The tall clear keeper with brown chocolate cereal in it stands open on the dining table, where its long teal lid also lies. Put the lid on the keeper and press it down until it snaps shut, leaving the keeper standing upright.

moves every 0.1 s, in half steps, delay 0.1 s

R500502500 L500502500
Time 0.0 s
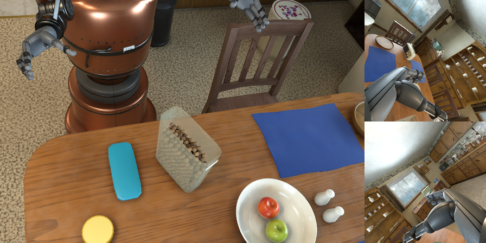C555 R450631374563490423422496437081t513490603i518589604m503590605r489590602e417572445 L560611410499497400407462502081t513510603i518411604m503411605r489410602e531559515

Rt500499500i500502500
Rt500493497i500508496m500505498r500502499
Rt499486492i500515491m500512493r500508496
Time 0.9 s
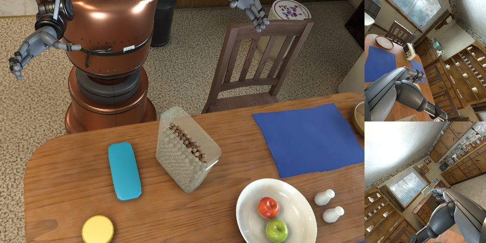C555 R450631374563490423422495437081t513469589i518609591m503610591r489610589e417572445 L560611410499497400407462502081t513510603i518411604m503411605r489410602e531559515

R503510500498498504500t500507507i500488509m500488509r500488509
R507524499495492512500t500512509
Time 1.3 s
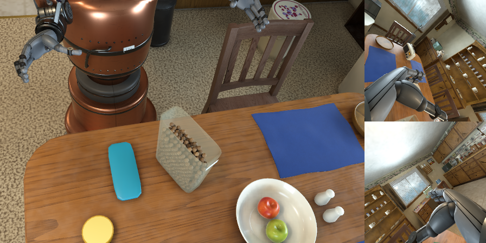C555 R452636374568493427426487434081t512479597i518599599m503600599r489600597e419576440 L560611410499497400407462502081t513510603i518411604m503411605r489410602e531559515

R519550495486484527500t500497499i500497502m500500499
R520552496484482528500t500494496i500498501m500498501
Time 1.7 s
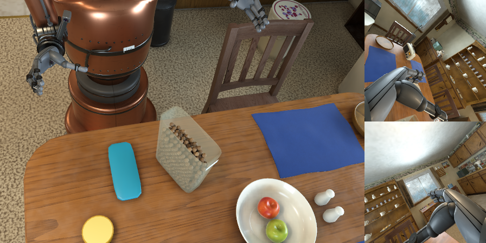C555 R456646373577501436441465428081t513476596i517597600m503599600r489598597e424586432 L560611410499497400408462502081t513510603i518411604m503411605r489410602e531559515

R517548496484482528500t500503502
R517548496487482529500t500503502
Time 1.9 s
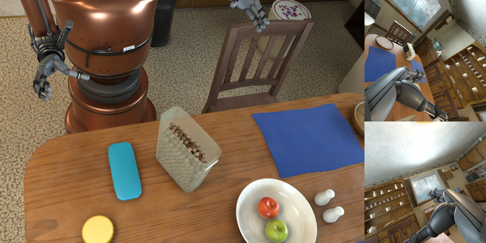C555 R458652372581506441450455426081t513480598i517597599m503598600r489598597e426591429 L560611410499497400408462502081t513510603i518411604m503411605r489410602e531559515

R517548496487482529500t500501500i500498501m500498501
R519546498484482528500t500505502i500496502m500497501e529534484
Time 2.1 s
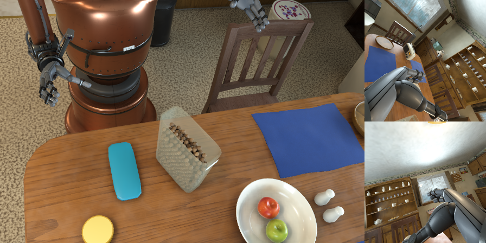C555 R460657372584512447460446426081t513481599i517597600m503598601r489598597e428595427 L560611410499497400408462502081t513510603i518411604m503411605r489410602e531559515

R519546498484484528500t500501500i500501500m500499500e531534487
R520546496484484528500i500502499m500501499e528530490
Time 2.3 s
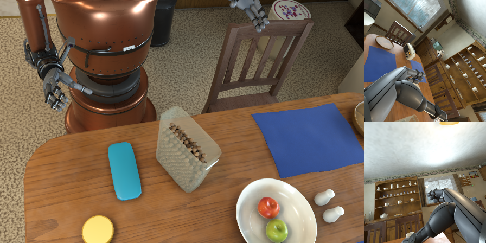C555 R462662372585518451471438427081t513483599i517595601m503596601r489598597e432599425 L560611410499497400407462502081t513510603i518411604m503411605r489410602e531559515

R519544495486482530500e524528491
R517542496486482530500t500499500m500501500e523526494
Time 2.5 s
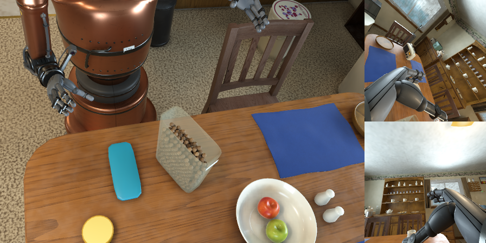C555 R465667371586525456483432429081t513482599i517597600m503597600r489598597e435603424 L560611410499497400408462502081t513510603i518411604m503411605r489410602e531559515

R517542496484482528500e525526495
R519542498486482527500
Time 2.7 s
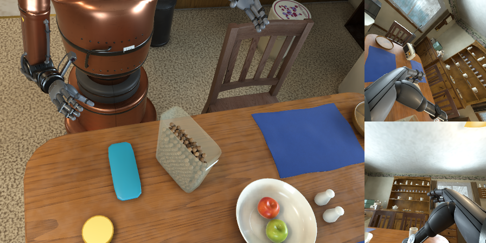C555 R466671371586532460496426432081t512482599i517597599m503598601r489598597e437606423 L560612410499497400407462502081t513510603i518411604m503411605r489410602e531559515

R519542498487484529500
R517542496486484530500
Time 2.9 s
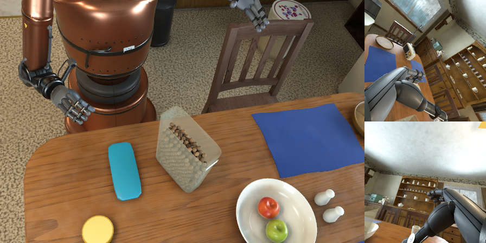C555 R469676371585539464508423436081t512482599i517597599m503598601r489598597e440609422 L560611410499497400408462502081t513510603i518411604m503411605r489410602e531559515

R517540496484482528500
R517540496484482528500
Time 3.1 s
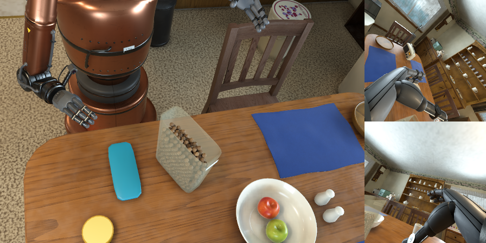C555 R470681370582547467521421442081t512482599i517597599m503598601r489598597e442612422 L560611410499497400408462502081t513510603i518411604m503411605r489410602e531559515

R519540498484484528500
R519540498486484530500
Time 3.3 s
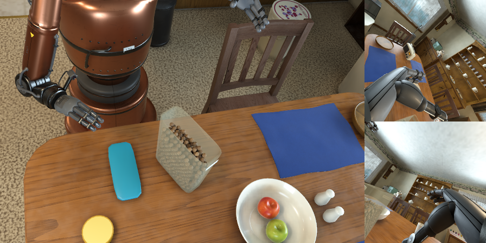C555 R472685370579553469533421448081t512482599i517597599m503598601r489598597e445615422 L560611410499497400408462502081t513510603i518411604m503411605r489410602e531559515

R517538499486482530500e531520506
R517536499484482528500
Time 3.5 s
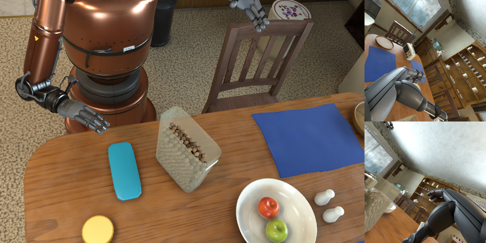C555 R474689370574561472545423455081t512482599i517597599m503598601r489598597e448617423 L560611410499497400407462502081t513510603i518411604m503411605r489410602e531559515

R519538498484484528500
R519538498486484530500
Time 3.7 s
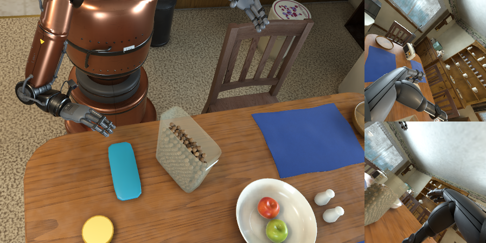C555 R476693370569567472556426463081t512482599i517597599m503598601r489598597e451620423 L560611410499497400407462502081t513510603i518411604m503411605r489410602e531559515

R519538498486482530500
R519536498484482528500
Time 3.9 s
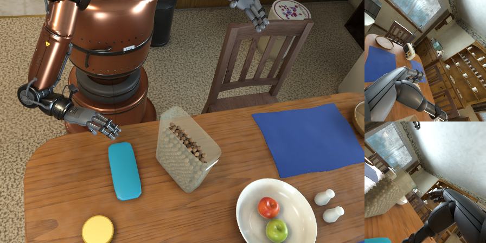C555 R478698369563573473567431471081t512482599i517597599m503598601r489598597e453622424 L560611410499497400407462502081t513510603i518411604m503411605r489410602e531559515

R519536498486484527500
R519536498484484528500
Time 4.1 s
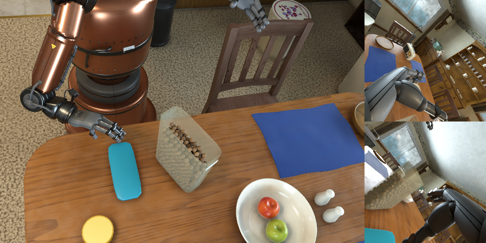C555 R480702369557578473575437479081t512482599i517597599m503598601r489598597e456624425 L560611410499497400407462502081t513510603i518411604m503411605r489410602e531559515

R517536499486482530500e533520515
R518536500486482530500
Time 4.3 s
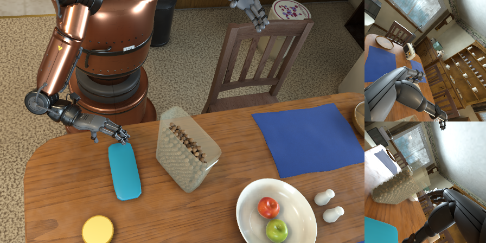C555 R481706369550582472583445488081t512482599i517597599m503598601r489598597e459626426 L560611410499497400407462502081t513510603i518411604m503411605r489410602e531559515

R520536499484484528500
R519536498484484528500
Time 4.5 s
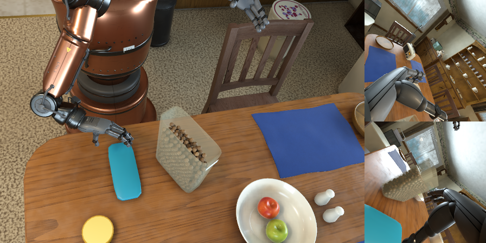C555 R483709369543585471589454496081t512482599i517597599m503598601r489598597e463628428 L560611410499497400408462502081t513510603i518411604m503411605r489410602e531559515

R519536498486482530500
R520534499484482528500
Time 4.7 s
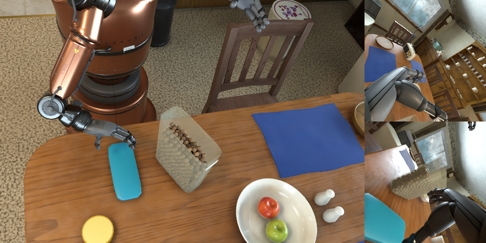C555 R485713368535588469593465505081t512482599i517597599m503598601r489598597e465630430 L560611410499497400407462502081t513510603i518411604m503411605r489410602e531559515

R520534499484484528500
R520534499486484527500
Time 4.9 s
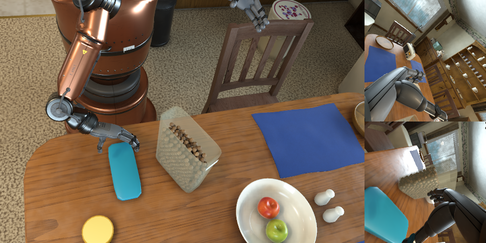C555 R487717368528590466596475512081t512482599i517597599m503598601r489598597e468632432 L560611410499497400408462502081t513510603i518411604m503411605r489410602e531559515

R517532499486484527500
R517530499488486526500
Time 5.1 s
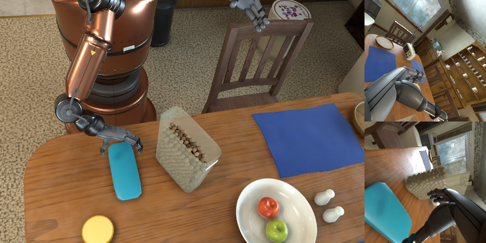C555 R489720368521590462597486519081t512482599i517597599m503598601r489598597e471634434 L560611410499497400408462502081t513510603i518411604m503411605r489410602e531559515

R516524500489488522500
R511518501491490515500e518516516
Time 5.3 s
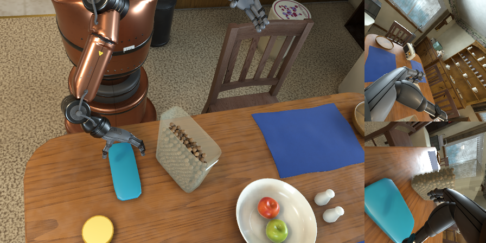C555 R491723368515590460597495524081t512482599i517597599m503598601r489598597e473636436 L560611410499497400408462502081t513510603i518411604m503411605r489410602e531559515

R506512501495494509500
R503506500498498504500
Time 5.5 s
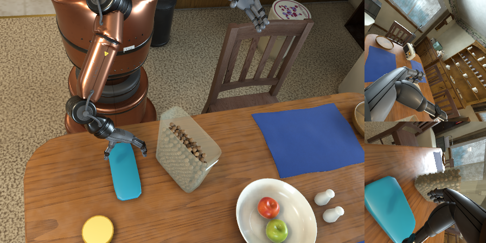C555 R491724368512590458596500527081t512482599i517597599m503598601r489598597e474638437 L560612410500497400408462502081t513510603i518411604m503411605r489410602e531559515

hold
hold
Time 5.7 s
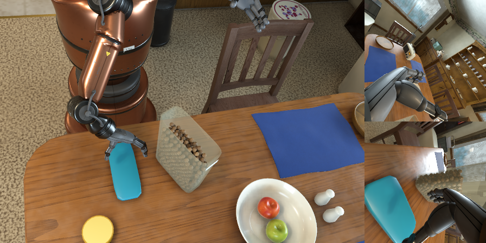C555 R491725367512590458596500527081t512482599i517597599m503598601r489598597e474638437 L560611410499497400408462502081t513510603i518411604m503411605r489410602e531559515

hold
hold
R498504501
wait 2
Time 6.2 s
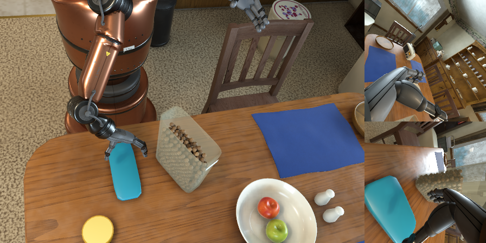C555 R491725368512590458596500527081t512482599i517597599m503598601r489598597e474638437 L560611410499497400408462502081t513510603i518411604m503411605r489410602e531559515

R500506500
R497522500
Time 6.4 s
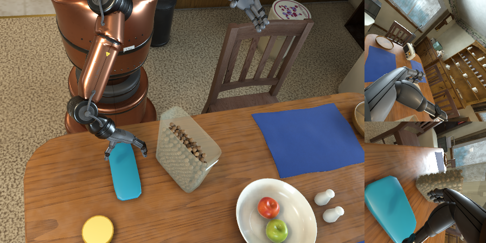C555 R491725368512590458596500527081t512482599i517597599m503598601r489598597e474638437 L560611410499497400408462502081t513510603i518411604m503411605r489410602e531559515

R496540501
R496554501
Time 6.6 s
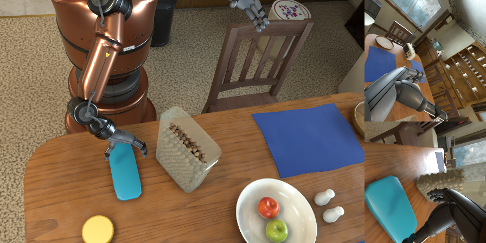C555 R491728368512590458596500527081t512482599i517597599m503598601r489598597e473641436 L560611410499497400408462502081t513510603i518411604m503411605r489410602e531559515

R496558501
R496554501500502500500
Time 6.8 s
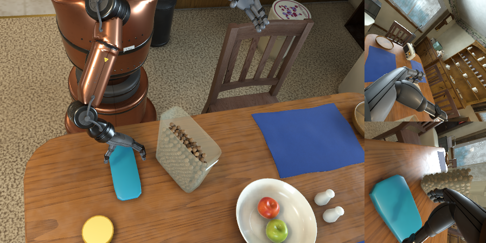C555 R490734368512590458596500527081t512482599i517597599m503598601r489598597e471645435 L560611410499497400408462502081t513510603i518411604m503411605r489410602e531559515

R497546500
R498536501
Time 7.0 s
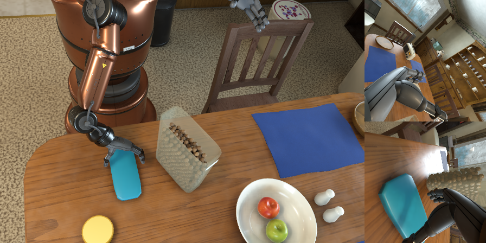C555 R490739368511590458596500526081t512482599i517597599m503598601r489598597e470649435 L560611410499497400408462502081t513510603i518411604m503411605r489410602e531559515

R501528502
hold
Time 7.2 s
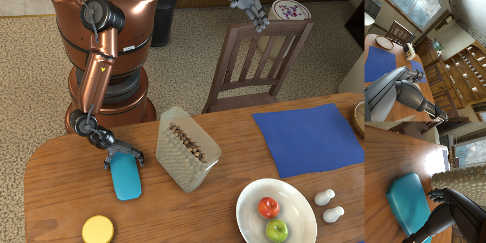C555 R490743368511590458596500526081t512482599i517597599m503598601r489598597e469651434 L560611410499497400408462502081t513510603i518411604m503411605r489410602e531559515

R500506500
hold
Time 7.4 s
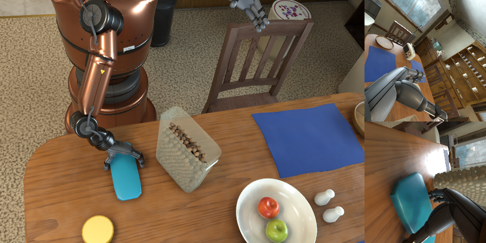C555 R490744368511590458596500526081t512482599i517597599m503598601r489598597e469652434 L560611410499497400408462502081t513510603i518411604m503411605r489410602e531559515

hold
Rt500504503i500495503m500495503r500496503
Rt500505503
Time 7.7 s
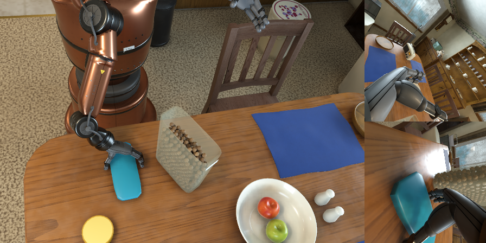C555 R490744368511590458596500526081t512482600i517596600m503597601r489597598e468652434 L560611410499497400408462502081t513510603i518411604m503411605r489410602e531559515

Rt500506503i500495503m500495503r500495503
Rt500508503i500495503m500495502r500494503
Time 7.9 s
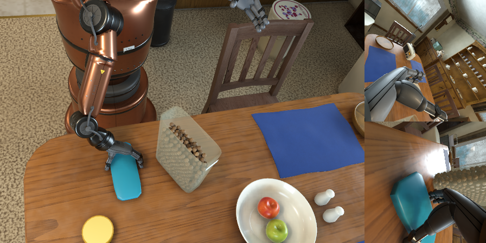C555 R490744368511590458596500526081t512486602i517593602m503593604r489594600e468652434 L560611410499497400408462502081t513510603i518411604m503411605r489410602e531559515

Ri500494503m500495502r500494502
Rt500505502m500495501r500495501
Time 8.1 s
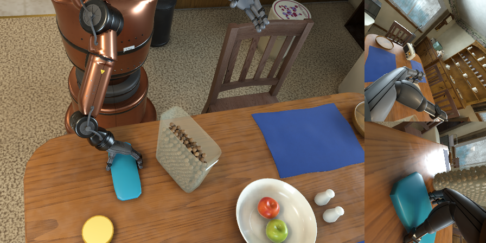C555 R490744368511590458596500526081t512490603i517592603m503590605r490590602e468652434 L560611410499497400408462502081t513510603i518411604m503411605r489410602e531559515

Rt500499500i500498501m500496501r500495500
Rm500495500r500495500
Rr500495500
